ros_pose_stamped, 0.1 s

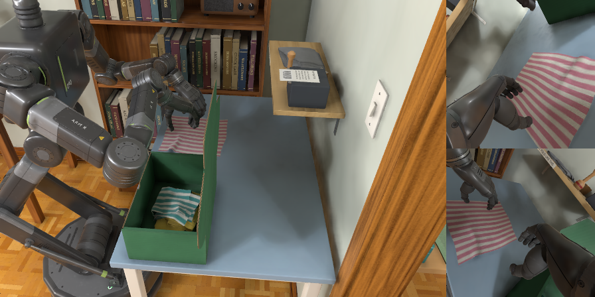R 391 28 921, 0 0 -100, 87 50 0, 55, tips 15 12 124, 21 82 125, 4 82 125, -13 82 122, -28 85 109. L 406 249 825, 9 8 -99, -84 54 -4, 61, tips 15 -9 125, 21 -85 125, 4 -85 126, -12 -83 122, -27 -84 110. Base. Camera 526 -984 1623, 1 78 -62, 100 0 1
right_pose: {position: {x: 0.3911, y: 0.0279, z: 0.9210}, orientation: {x: -0.500, y: -0.866, z: 0.001, w: 0.000}}
right_gripper: {position: 0.0553}
right_thumb: {thumb_x: 0.0149, thumb_y: 0.0119, thumb_z: 0.1240}
right_index: {index_x: 0.0209, index_y: 0.0821, index_z: 0.1252}
right_middle: {middle_x: 0.0036, middle_y: 0.0823, middle_z: 0.1252}
right_ring: {ring_x: -0.0126, ring_y: 0.0824, ring_z: 0.1217}
right_little: {little_x: -0.0276, little_y: 0.0848, little_z: 0.1094}
left_pose: {position: {x: 0.4056, y: 0.2491, z: 0.8250}, orientation: {x: -0.481, y: 0.875, z: 0.012, w: 0.061}}
left_gripper: {position: 0.0606}
left_thumb: {thumb_x: 0.0152, thumb_y: -0.0094, thumb_z: 0.1247}
left_index: {index_x: 0.0206, index_y: -0.0850, index_z: 0.1254}
left_middle: {middle_x: 0.0039, middle_y: -0.0849, middle_z: 0.1257}
left_ring: {ring_x: -0.0123, ring_y: -0.0829, ring_z: 0.1219}
left_little: {little_x: -0.0271, little_y: -0.0838, little_z: 0.1097}
base: {forward: 0.0000, left: 0.0000, turn_left: 0.000}

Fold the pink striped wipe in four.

right_pose: {position: {x: 0.3948, y: 0.0467, z: 0.9042}, orientation: {x: -0.552, y: -0.834, z: 0.002, w: 0.000}}
right_gripper: {position: 0.0556}
right_thumb: {thumb_x: 0.0150, thumb_y: 0.0124, thumb_z: 0.1240}
right_index: {index_x: 0.0209, index_y: 0.0823, index_z: 0.1252}
right_middle: {middle_x: 0.0037, middle_y: 0.0825, middle_z: 0.1252}
right_ring: {ring_x: -0.0126, ring_y: 0.0826, ring_z: 0.1217}
right_little: {little_x: -0.0275, little_y: 0.0847, little_z: 0.1094}
left_pose: {position: {x: 0.4191, y: 0.2692, z: 0.8208}, orientation: {x: -0.531, y: 0.847, z: 0.002, w: 0.037}}
left_gripper: {position: 0.0567}
left_thumb: {thumb_x: 0.0152, thumb_y: -0.0114, thumb_z: 0.1248}
left_index: {index_x: 0.0206, index_y: -0.0829, index_z: 0.1253}
left_middle: {middle_x: 0.0039, middle_y: -0.0823, middle_z: 0.1255}
left_ring: {ring_x: -0.0123, ring_y: -0.0825, ring_z: 0.1219}
left_little: {little_x: -0.0271, little_y: -0.0847, little_z: 0.1087}
